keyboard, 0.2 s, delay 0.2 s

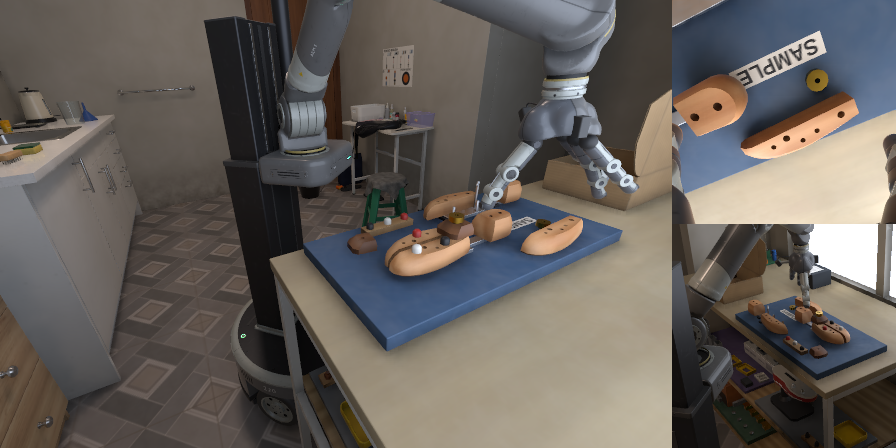R 378 230 555, 6 100 0, 100 -6 1, 152, tips 0 -103 170, 30 127 154, 0 102 173, -30 128 154. Base. Camera 343, -2 43 90, 100 5 0

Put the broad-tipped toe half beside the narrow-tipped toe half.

> d7 f8 s7 q8
